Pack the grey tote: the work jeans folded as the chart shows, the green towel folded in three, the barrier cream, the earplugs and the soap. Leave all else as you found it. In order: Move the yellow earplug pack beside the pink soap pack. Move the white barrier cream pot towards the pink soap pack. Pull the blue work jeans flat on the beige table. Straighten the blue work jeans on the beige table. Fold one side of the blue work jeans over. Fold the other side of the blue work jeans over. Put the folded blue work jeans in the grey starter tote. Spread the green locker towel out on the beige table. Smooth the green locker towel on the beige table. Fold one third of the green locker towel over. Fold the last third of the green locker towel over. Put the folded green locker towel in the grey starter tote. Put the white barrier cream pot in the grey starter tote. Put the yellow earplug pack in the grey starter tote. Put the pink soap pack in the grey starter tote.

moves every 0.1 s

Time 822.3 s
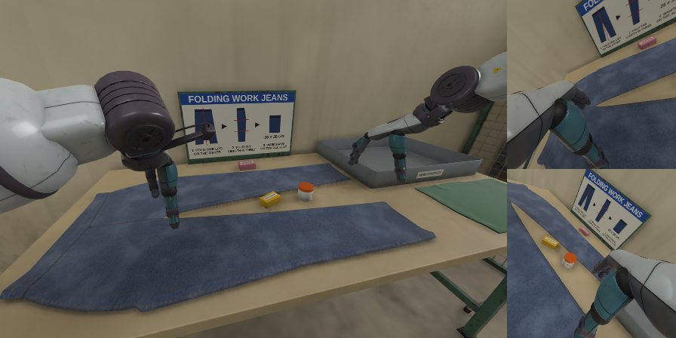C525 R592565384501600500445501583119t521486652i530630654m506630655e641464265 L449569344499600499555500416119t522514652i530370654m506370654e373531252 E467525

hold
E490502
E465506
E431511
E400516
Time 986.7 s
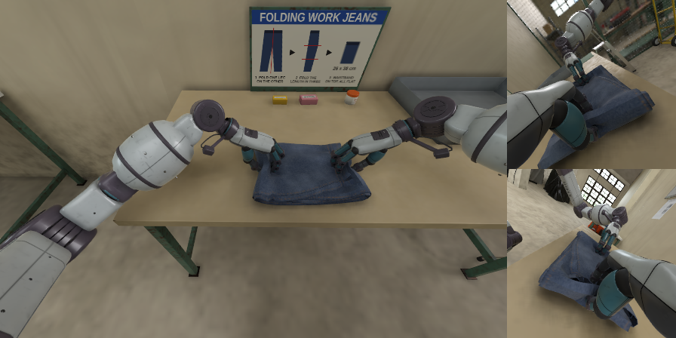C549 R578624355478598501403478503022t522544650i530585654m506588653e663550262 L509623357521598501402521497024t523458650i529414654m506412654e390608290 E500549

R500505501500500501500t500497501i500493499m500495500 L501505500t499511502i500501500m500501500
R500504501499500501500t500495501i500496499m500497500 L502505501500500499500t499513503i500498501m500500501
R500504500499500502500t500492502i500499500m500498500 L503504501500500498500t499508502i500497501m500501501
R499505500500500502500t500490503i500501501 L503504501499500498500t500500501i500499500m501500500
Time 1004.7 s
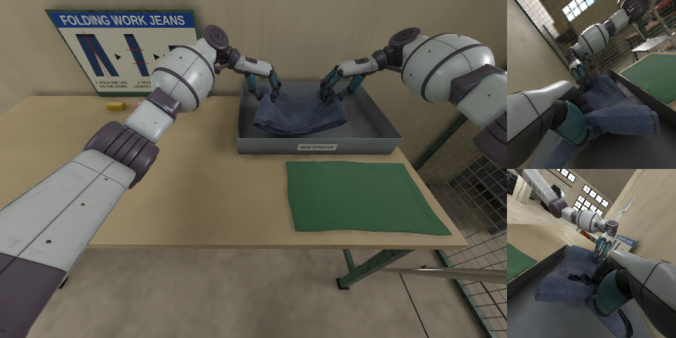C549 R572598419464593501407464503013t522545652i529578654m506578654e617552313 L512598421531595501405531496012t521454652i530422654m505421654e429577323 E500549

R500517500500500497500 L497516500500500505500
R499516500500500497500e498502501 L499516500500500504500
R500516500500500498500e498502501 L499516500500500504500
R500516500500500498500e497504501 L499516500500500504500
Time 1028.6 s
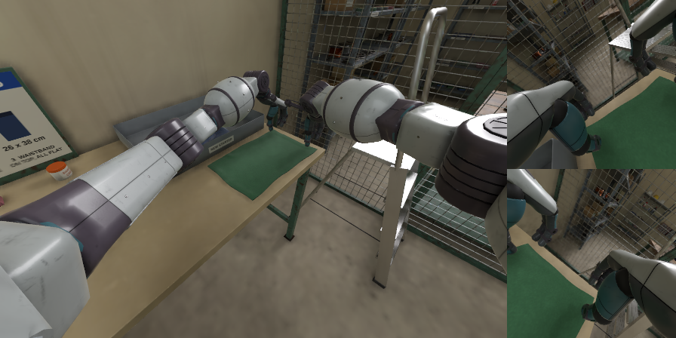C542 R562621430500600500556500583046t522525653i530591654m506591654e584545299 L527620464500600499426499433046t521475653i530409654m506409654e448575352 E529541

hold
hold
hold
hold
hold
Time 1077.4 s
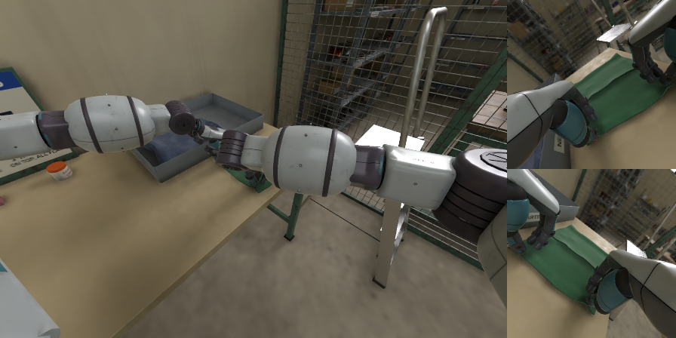C542 R502627372502600503557496582002t519549652i530570654m505573655e588557296 L468626405503600503427504431013t521459653i530426655m506426655e358552318 E529541

R499492499499500501500t502490502i500507501m501505500 L499491499499500501500t500505500i500495500m500495500
R500494499499500501500t501497500i500501500m501502500 L499493499499500501500t500500499i500499500m500499500
R500496500t501495500i500504500m500504500 L499496500499500501500t500503500i500496500m500496500
R500497500499500500500t500493500i500507500m500506500 L500498500t500506500i500494500m500494500
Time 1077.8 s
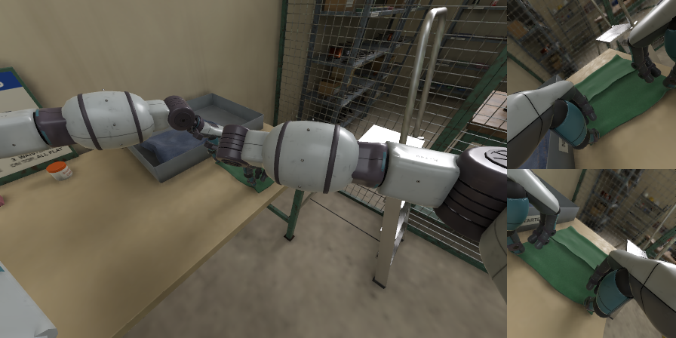C541 R502624372501600502557498582017t521539653i530577655m506577655e588556296 L468623405501600501427502431021t521463653i530421655m506421655e358552318 E529541

Rt500490500i500510500m500509500 L500499500t500509500i500490500m500491500
Rt500490500i500510500m500510500 Lt500509500i500492500m500492500
Lt500505500
hold
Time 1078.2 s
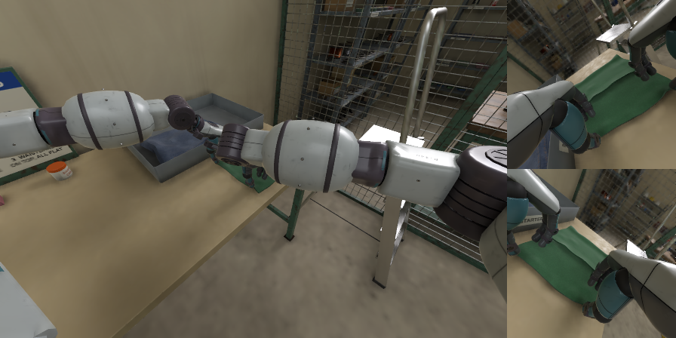C542 R502624371501600501557498582039t521529653i530588655m506588655e588555296 L468622405501600501427502431039t521472653i530412655m506412655e358552318 E529541

hold
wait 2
R501502502 L502503501
R503505504 L503505502
R505507506 L504507503
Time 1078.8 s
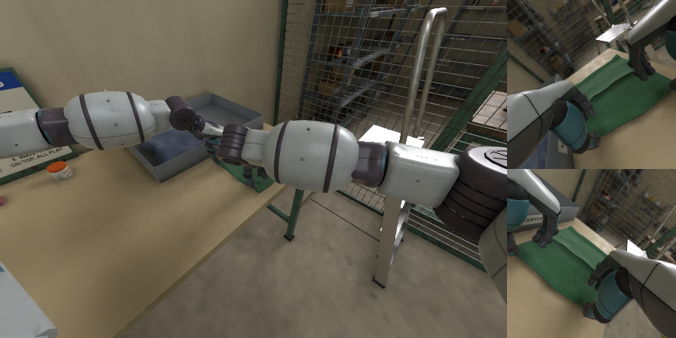C541 R503625372501600501557498582040t521528653i530588655m506588655e588556296 L468623405501600501427502431039t521472653i530412655m506412655e359552319 E529541

R505506506 L503506504500501501500
R505506505500501501500e501500500 L504506504
R504505504 L504505503
R503503503 L502504501
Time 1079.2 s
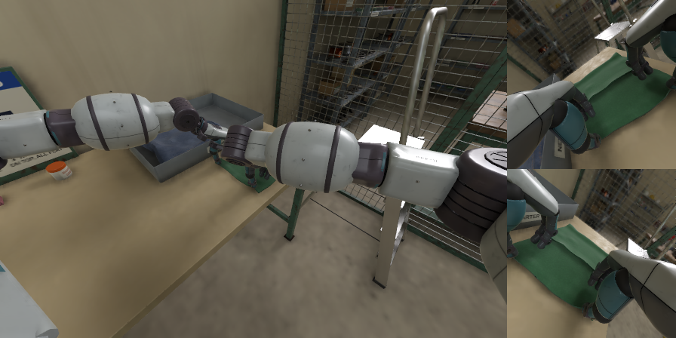C542 R504627374501600501557499582040t521528653i530588655m506588655e589556296 L470625406501600501427501432039t521472653i530412655m506412655e360554320 E529541

hold
L500500500
hold
R500501500
hold
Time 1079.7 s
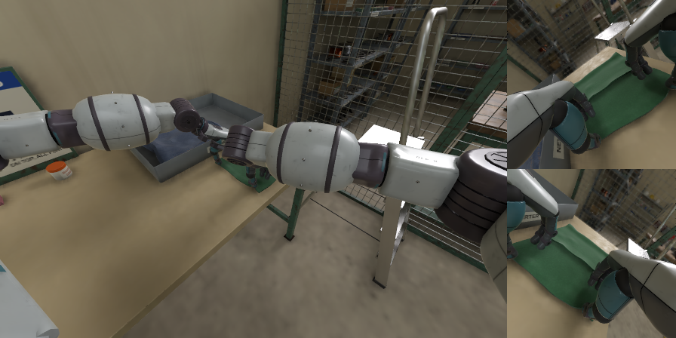C542 R505627375500600501557499582040t521528653i530588655m506588655e589556296 L470626406501600501427501432039t521472653i530412655m506412655e360554321 E529541

hold
R500501500
hold
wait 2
L500501500
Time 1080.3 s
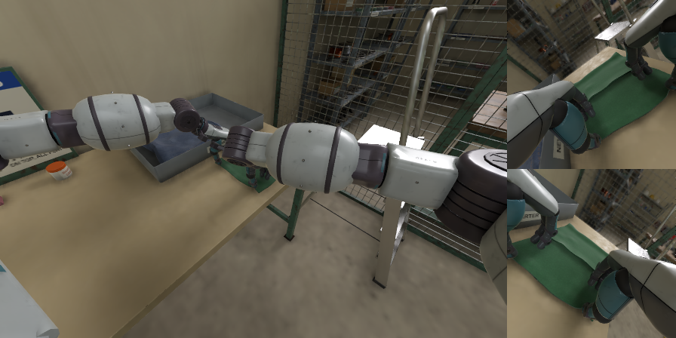C542 R505627375500600501557499582040t521528653i530588655m506588655e589557296 L470626406501600501427501432039t521472653i530412655m506412655e360554321 E529541

R500502500 L500503500
R500504500 L500504500
R500504500 L500504500
R500504500 L500504501
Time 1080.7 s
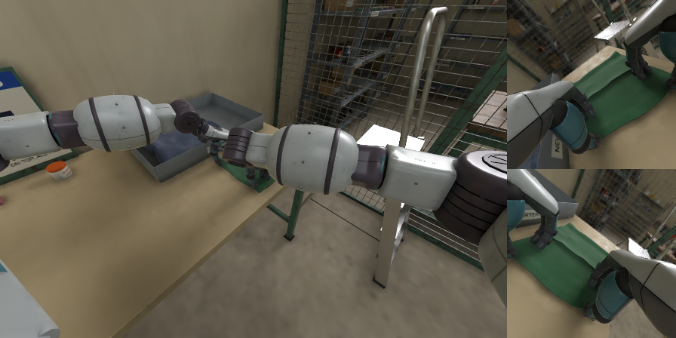C542 R505629375500600501557499582040t521528653i530588655m506588655e589557296 L470627406501600501427501432039t521472653i530412655m506412655e361554321 E529541

R500504500 L500504500
L500504500
hold
L500504501t501501500
R500504501 Li500499500
Lm500499500
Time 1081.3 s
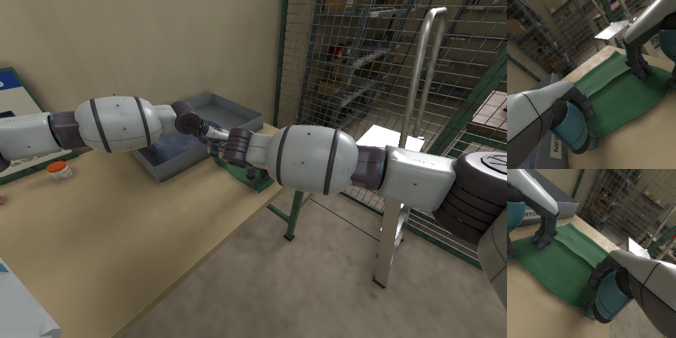C541 R505629375500600501558499582040t521528653i530588655m506588654e589558296 L470628407501600501427501432040t521472653i530412655m506412654e361554321 E529541

hold
Rt501499501
hold
Ri500499500
Rt501499500 Lt501501500m499499501
Li499499500
Rt500503500i500497500m500497500 L500505500t500497500i500503500m500502500
Rt501508498i500495499m500498499 Lt501495499m500501499
Rt501516497i500491498m500495499 L499504501t501484497i500509498m501504499
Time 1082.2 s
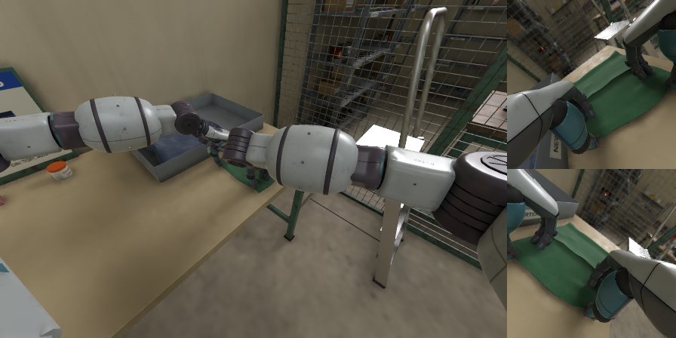C541 R505629375500600501557499582036t521530653i530586655m506587654e589558296 L470628407501600502427502432037t521470653i530414655m506413654e361554321 E529541

Rt502521495i500488497m500494498 Lt502476494i500515496m501508498
Rt502524493i500485496m500492498 Lt503472491i500519494m501510497
Rt502521493i499486496m500492498 L500504500t502478493i500516496m500509498
Rt501511496m500494499 Lt501489497i500509498
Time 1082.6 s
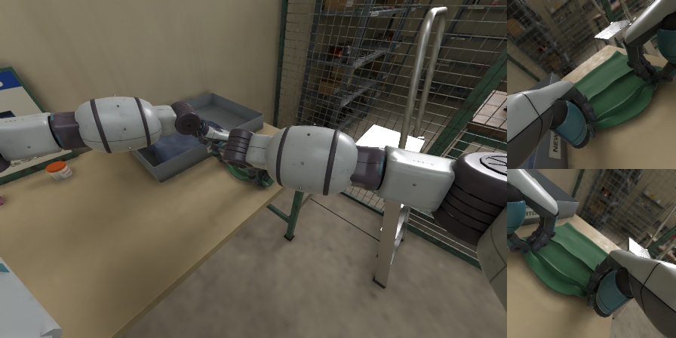C541 R505629375500600501558499582004t523552648i530574652m506579652e589558296 L470628407501600501427502432004t523449648i530427651m506423651e361555321 E529541

R500503500t501504499i500494499m500497500 L499503500t500493499i499507499m500503501
R500503500t500499501i500497500m500499501 L499504500t500497500i499505500
R500503500t500496502i500499500m500500501 Lt499501501i500503500m500501501
Rt499495503i500500501m500500501 L499505500t499503501i500502500
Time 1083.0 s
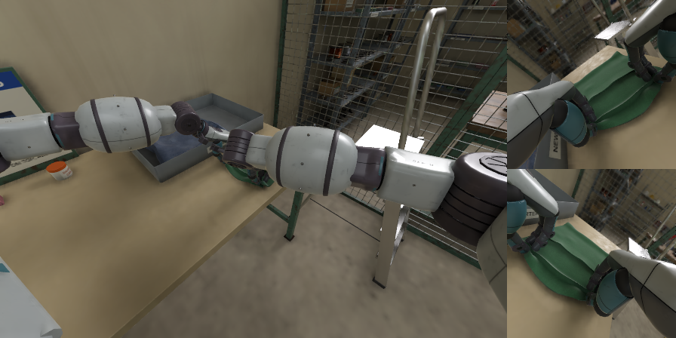C541 R505630375500600501557499582005t522550649i529574652m506577653e589558296 L470628407501600502427502432004t523450650i530427653m506425653e361555321 E529541

Rt499494503i500501501m500500501 Lt499504501i500501500m500500501
R500504500t500495502 Lt499504502i500500501
Rt500493502i500503501m500501501 Lt499506502i500498501m500499501
Rt499493502i500501501m500500501 Lt499506503i500498502m500500502
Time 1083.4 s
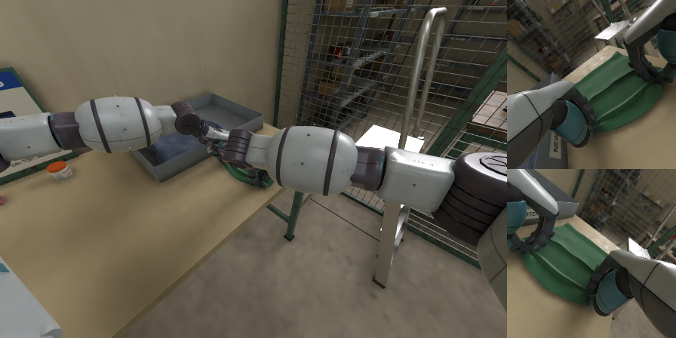C541 R505629375500600501557499582008t522547651i530574653m506577653e589558296 L470628407501600502427502432008t522454651i530427653m506425653e361555321 E529541

Rt499496502i500502501m500501501 Lt500499500i500500501m500500501
R500504501t500504499i500497499m500499500 Lt501490497i500505498m500502499
Rt501512497i500493498m500496499 Lt501487496i500507497m500504498
Rt502521492i500486495m500493497 Lt502483494i500511496m500506498
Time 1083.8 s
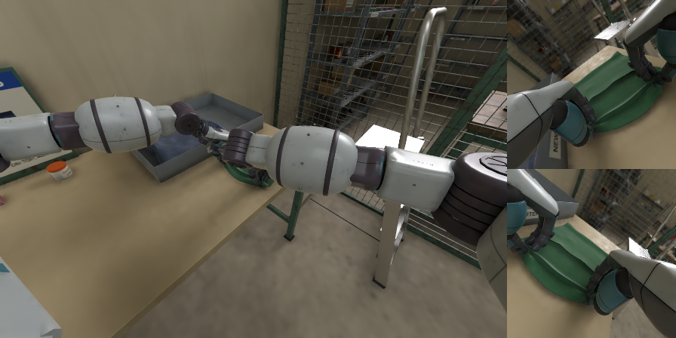C541 R505629375500600501557499582003t522550651i530572653m506575653e589558296 L470628407501600502427502432004t522452651i530428653m506427653e361555321 E529541

Rt503525490i500484494m500491497 Lt503477491i500515495m500508498
Rt503524489i500484493 L499504500t503475489i499517493m500508497
Ri499483493m501493497 Lt503474489i499517493
Rt502524489m501493497 L499505501i499517493m500508497
Lt504474489
Rm500493497 L499505501i500518493
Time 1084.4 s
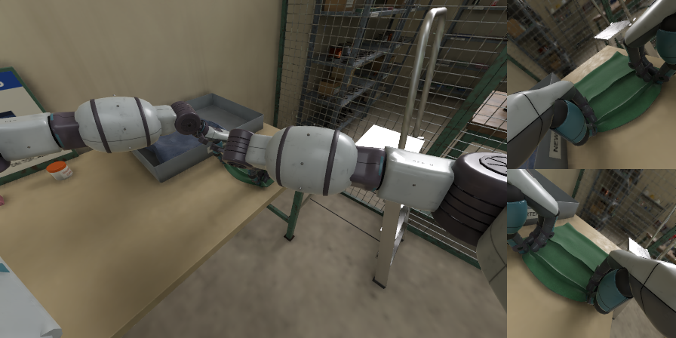C541 R505629375500600501557499582000t523552651i529572653m506573652e589558296 L470628407501600501427502432001t522450651i530429653m506428653e361555321 E529541

Rt503524489i500482493 Lt504473489m501509497
Lt504473488
R501504500 Li500519492m501509496
Rm500492498 Lt503472488
R500502501 L500504501
R500499501t503525489 L500500501m500509496
R501494501i499481493m501492497 L500496501499500500500
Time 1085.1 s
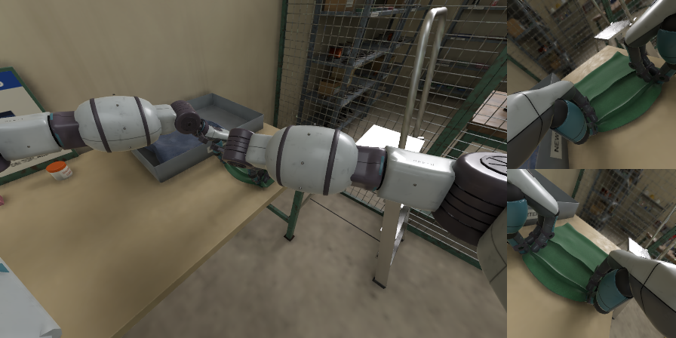C541 R505629375500600501557499582000t523552651i530572653m505572653e589558296 L470627407501600501427501432000t523450652i532430653m506429653e361554321 E529541

R502488501 L501490502
R502485502499499500500t503526488 L502485502i497520492m501509496
R502484502i500481492m500492496 L503483503499499501500t502472487
R503484503e501489501 L504485504m501509496
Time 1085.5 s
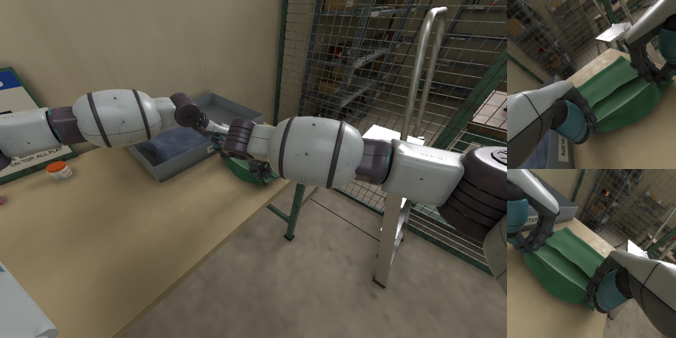C541 R506623376500600500557500582000t522552651i528571653m506570653e590555296 L471622408500600500427500431000t522450652i528430654m506430653e361554321 E529541

R504486504e502489500 L504487505m501509496
R505489506499500501500e502491500 L505489506499500501500
R506490507498500501500m501493497 L507489508498500502500
R509490509497500501500 L509491509498500502500
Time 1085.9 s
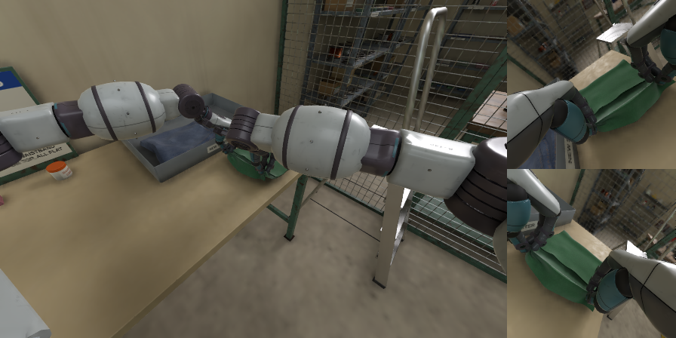C541 R507618378500600499557501582000t522552651i528571653m505570653e591552296 L473618410499600498427498431000t521450652i528430654m506430653e364554324 E529541

R511490511497500502500 L510491511498500502500
R512491512498500502500 L511492512498500502500
R512493513498500502500 L512492513499500503500
R513494513498500502500 L513495513499500503500
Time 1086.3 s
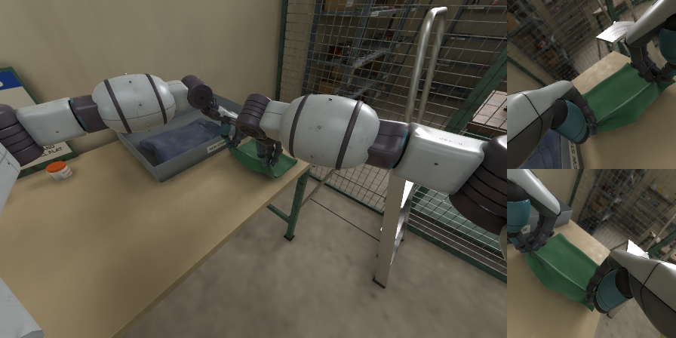C542 R512614383497600495556506582000t522552651i528571653m506570653e592550295 L478614415495600495428493431000t521450652i528430654m506430653e370555330 E529541

R513496513498500502500 L512497514498500503500i501520492
R512499513498500501500e501497500 L512499513e519499514
R512501513497500501500e500498500 L512500512499500502500t504471487
R512502512497500502500 L511503512498500503500m500509496
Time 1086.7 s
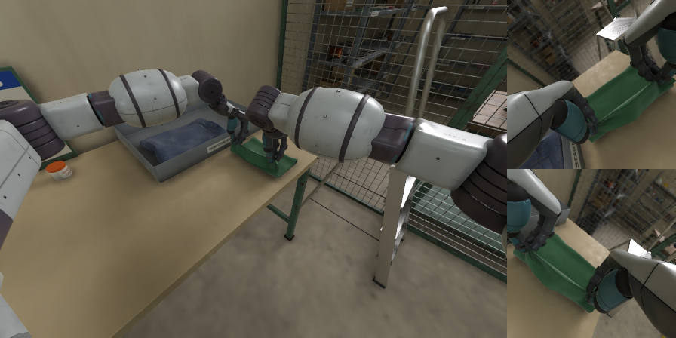C542 R517614388495599491556510582000t522552651i528571653m506570653e592550295 L482613420493599493428490432000t522450652i529431654m506430653e378555335 E529541

R512504512498501502500 L512505512498500503500
R512506513498501502500 L512507513498500503500m500510496
R511507512498500502500 L511508512i499520491
R510508511498500502500 L511508511498500502500
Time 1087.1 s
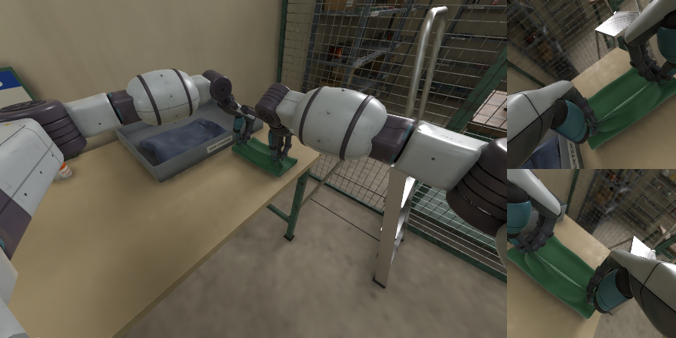C542 R521616393492599487556515581000t522552651i528571653m506570653e592552295 L487615425489599489428485432000t522450652i529431654m505431653e386556340 E529541

R510509510498500502500e499502500 L509509510498500502500
R510510510498500501500 L509509510499500502500
R509511509498500501500 L508511510499500502500
R507512507 L507512508499500502500
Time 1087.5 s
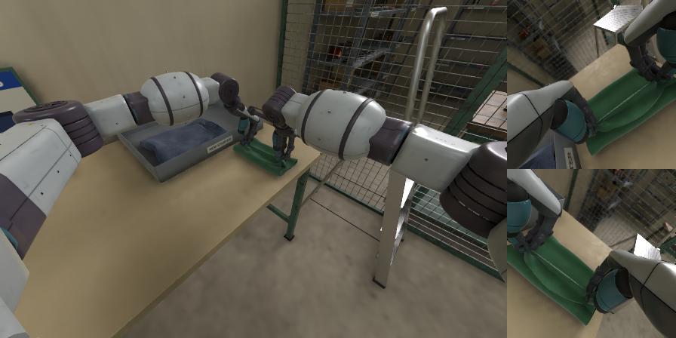C541 R525621397489598483556520580000t522552651i528571653m506570653e590553295 L491620429486598486429481433000t521450652i527431654m505431653e394558344 E529541

R507511507499500501500i501481492 L506512507
R506509505 L504510506500500501500t505470486
R504507503t503527488 L503507504500500501500
R502505501500500500500 L502504502
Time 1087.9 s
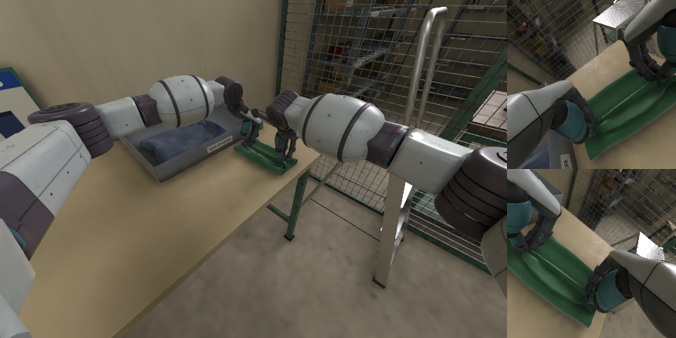C542 R527624399489598483556521580000t523552651i531571654m506570653e590556295 L493624431485598485429479433000t521450652i527431654m505431653e398560346 E529541

L501502501
Ri498480492m501493497
hold
Rm500492497
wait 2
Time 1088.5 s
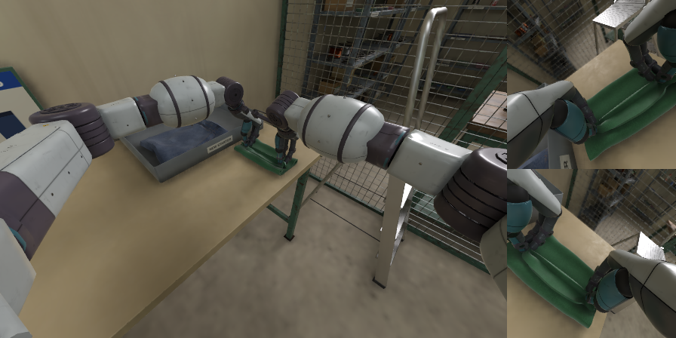C541 R527625399488598483556521580000t523552651i530570654m506569653e590556295 L493624431485598486429479433000t521450652i527431654m505431653e398560346 E529541

R500500500501500499500t502525489i500482493m501494497 L499500499500500499500t504473488i502518492m502508497
R499500499502500499500t501512495i500490496m501497499 L499500498501500499500t502485495i502510497m501503499
R498500498502500499500t499496501i500500499m500503501 L498499498502500498500t501502500i502499500m501497501
R498500498502500499500t498492501i499502500m500503501 L499499498t500505501i501497501
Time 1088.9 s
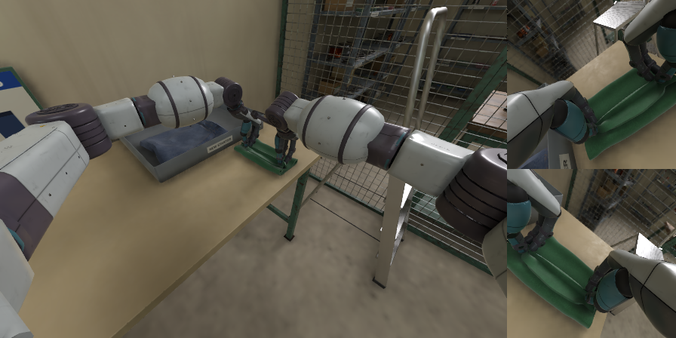C542 R527625399489598484556519581000t523551652i531571654m506570653e590556295 L493624431486598487429481433000t522451652i529431654m506431654e397560345 E529541

R498499498502500499500t498488502i499505501m500507502 L498499498501500498500t499509501i501494501m500494501
R498499498502500499500i500503501m500503501 L499499498502501498500t499506501i501496501m500497501
R498500498502500499500t499493500i500505500m500505500 L498499498502500498500t500507500i501495500m500495500
R498500498502500498500t500494500i500506500m500505500 L499499499501500498500t500506500i500494500m500495500
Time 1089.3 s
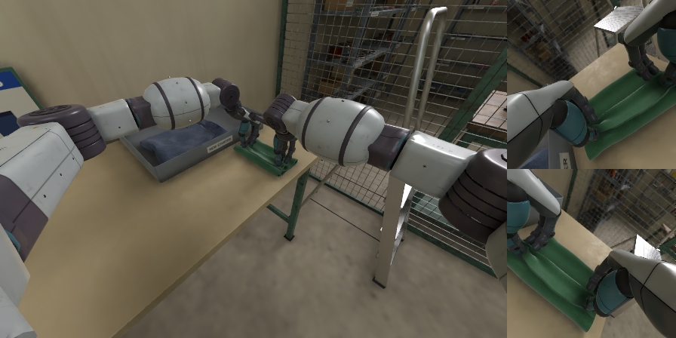C542 R526624398491599488556515581015t521539653i530575654m506575655e591556295 L492623430489599490428485432014t521459653i530425655m506425655e394560344 E529541

Rt500496500i500505500m500505500 L499499499m500495500
hold
hold
hold
hold
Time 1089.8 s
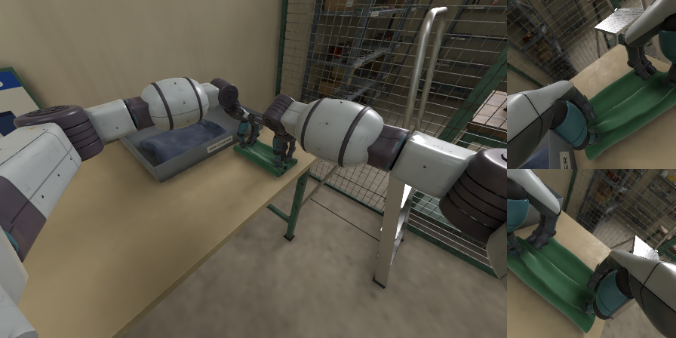C542 R526624398492599489557513581024t521536653i530580654m506580655e591556295 L492623430490599490428486432024t521464653i530420655m506420655e393560343 E529541

hold
hold
R499499500
hold
R500499500
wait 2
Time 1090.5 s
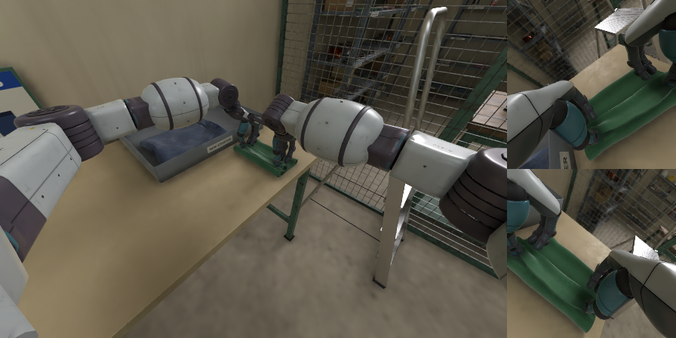C542 R526624398492599489557514581024t521536653i530580654m506580655e591556295 L492623430490599490428486432024t521464653i530420655m506420655e393560343 E529541

R500497500 L500498500501500500500
R500494499501500499500 L500494500502500499500
R499490499502500499500 L499490499502500498500
R499489499503500498500e502492500 L499488499503500497500
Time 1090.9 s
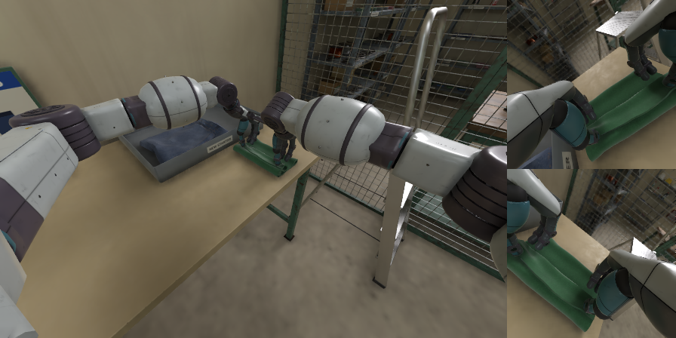C542 R526621398493599491557512582024t521536653i530580654m506580655e592555295 L492620430492599492427488432024t521464653i530420655m506420655e392560343 E529541

R499488499503500498500e502491500 L499488499503500497500
R499490498504500498500t500502500i500499500m500498500e504491499 L498490499503500497500t500499500i500502500m500501500
R498494498504499498500 L498494498503500497500
R498498498503499498500t500503500 L498498497503501497500t500497500i500503500m500502500
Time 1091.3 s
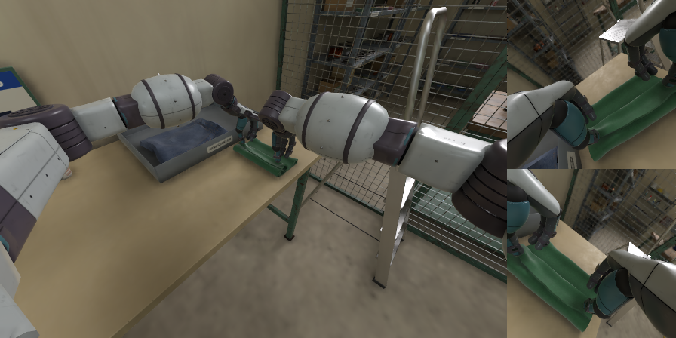C541 R526618397497600496556505582021t521537653i530579654m506579655e593551294 L491617429496600497427495432022t521463653i530421655m506421655e388559341 E529541

R495499497503498498500t500504500i500496500m500497500 L497499495502502497500t500498500e489497494
R492500496503498498500t501506498i500497499m500498499 L497500492502502497500t501493498i500506498m500503499
R489500494503497498500t500501500i500499500m500498500 L496500488503502497500t500499500i500503500m500502500
R487500493503497497500t500503500i500498500m500496500 L494501486503502497500t500497500i500505500m500505500
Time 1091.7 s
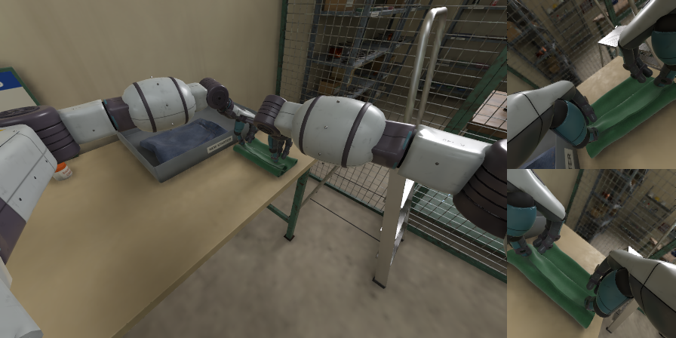C542 R523618396499600500554501584014t522542652i530576654m506576654e593551294 L490617426499600500425500434013t522458652i530426654m506423654e383559338 E529541

R487500493502498498500i500497501m500496500 L494500486502502497500m500505500
R486500494502498498500t500504500i500496500m500495500 L495501486501501498500t500497500i500505500m500505500
R490501496502498499500t500504500i500495500m500495500 L497501489501501498500t500496500i500506500m500505500
R492501497t500504500i500494500m500495500 L497501493t500496500i500506500m500505500
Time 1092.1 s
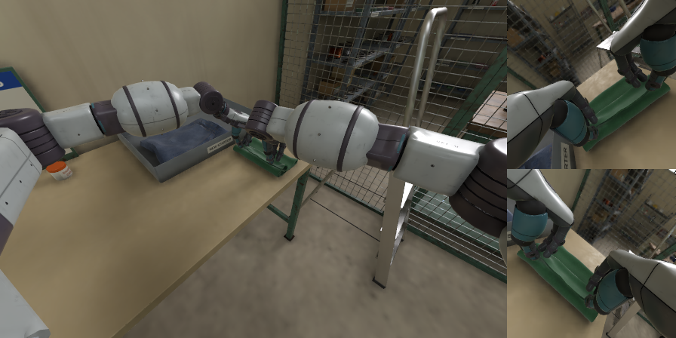C542 R518618394502600504551496586005t522545653i530572655m506570655e592551295 L488617421503600503424504435004t522456653i530432655m506430655e377558334 E529541

Rt500504500m500495500 L499500496t500496501i500505500m500505500
R499500499500500500500t500504500i500494500m500495500 Lt500496500m500505500
R500500500t500504500i500495500 L500500500t500495500
Rt500502499i500497499m500499499 Lt500494498i500504498m500502499
